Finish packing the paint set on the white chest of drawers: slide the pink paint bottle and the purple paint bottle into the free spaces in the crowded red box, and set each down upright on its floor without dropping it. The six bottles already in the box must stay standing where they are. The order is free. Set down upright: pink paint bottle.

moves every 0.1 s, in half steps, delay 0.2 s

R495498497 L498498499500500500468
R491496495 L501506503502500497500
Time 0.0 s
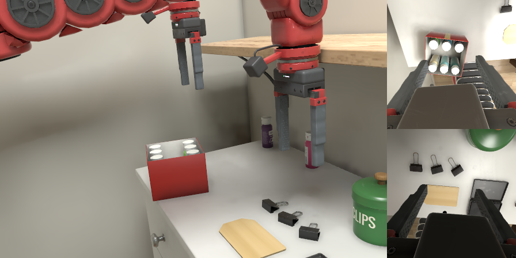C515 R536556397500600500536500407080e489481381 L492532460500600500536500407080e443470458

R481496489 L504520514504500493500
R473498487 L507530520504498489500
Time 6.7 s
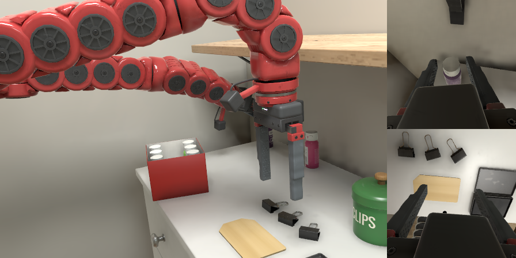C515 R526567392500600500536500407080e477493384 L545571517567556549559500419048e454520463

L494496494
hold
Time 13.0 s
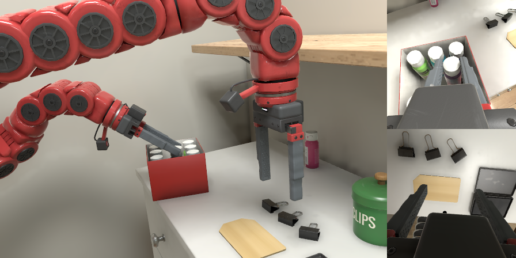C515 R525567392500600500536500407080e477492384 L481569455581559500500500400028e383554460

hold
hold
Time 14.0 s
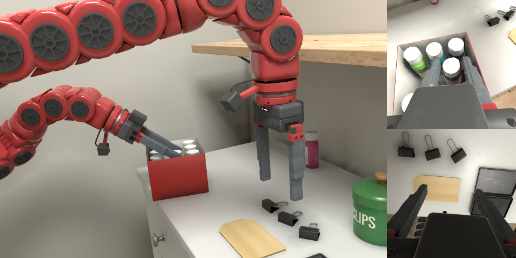C515 R525567392500600500536500407080e477492384 L481570455581559501501500400037e382554459

L538414506e568450534
L574424515501498498500
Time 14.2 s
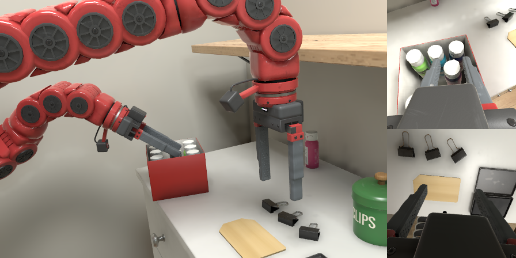C515 R525567392500600500536500407080e477492384 L482566456581559500500500400037e385552460

L604446523501494498500
L627468527501488498500
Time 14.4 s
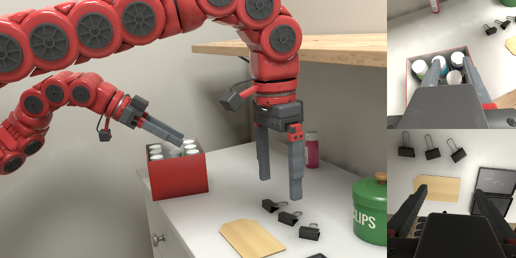C515 R525567392500600500536500407080e477493383 L486559457581559500500500400037e391548463

L638482529501484498500
L642488526502480497500
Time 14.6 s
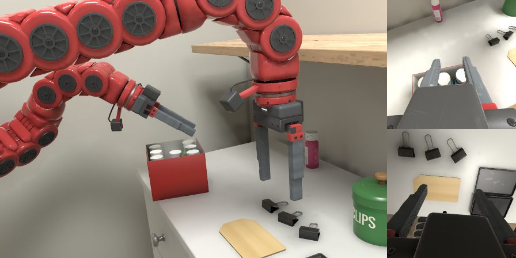C515 R526567392500600500536500407080e477493384 L496556459581558501502499400037e400545464

L642494522503478495500
L640504518503476495500
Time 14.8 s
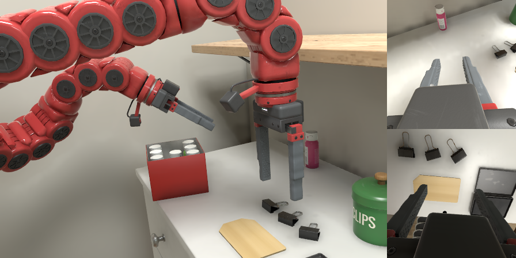C515 R526567392500600500536500407080e477493384 L508555461581558504506499400037e411543462

L641508516503474495500
L640516513502474497500
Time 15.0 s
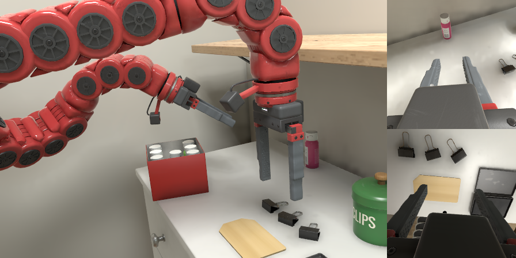C515 R525567392500600500536500407080e477493384 L519555463581557509511499401037e420541458

L635522513504474498500
L625530512504476498500
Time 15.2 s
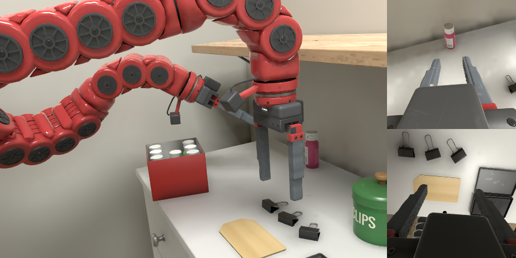C515 R525567392500600500536500407080e477493384 L531556465581557514518499402037e431540452

L610532510505478499500
L582532506504482500500
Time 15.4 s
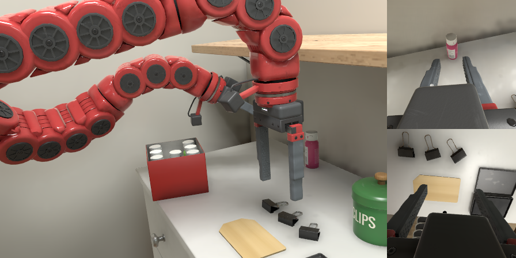C515 R526567392500600500536500407080e477493384 L542558466581556518524498403037e441538445

L556526500
L529516498
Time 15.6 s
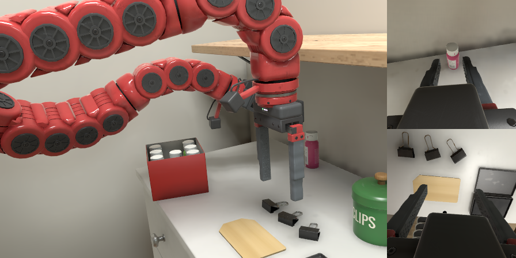C515 R526567392500600500536500407080e476493384 L550561467580556523528499404037e449535438

L512506500
hold
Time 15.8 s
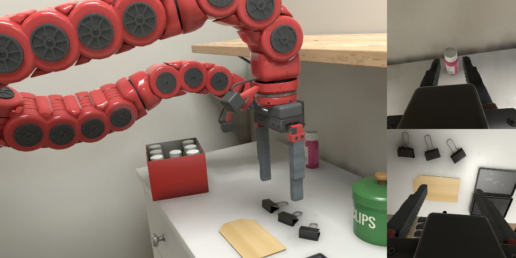C515 R526567392500600500536500407080e476493384 L554563467579556524530499405037e452533435

hold
hold
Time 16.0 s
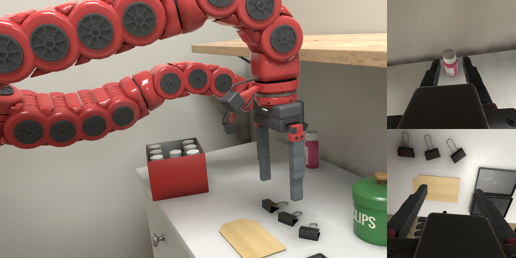C515 R526567392500600500536500407080e477493384 L555563467579556525531500405037e453533434

hold
hold
L496500502
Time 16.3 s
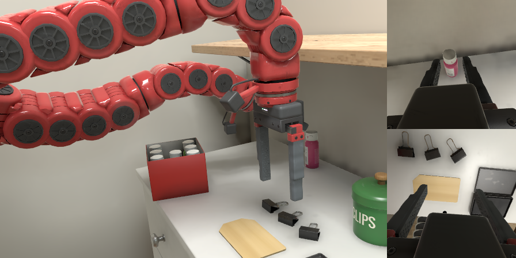C515 R526567392500600500536500407080e477492383 L555563467579556526531500405037e453533434

hold
L496500502
hold
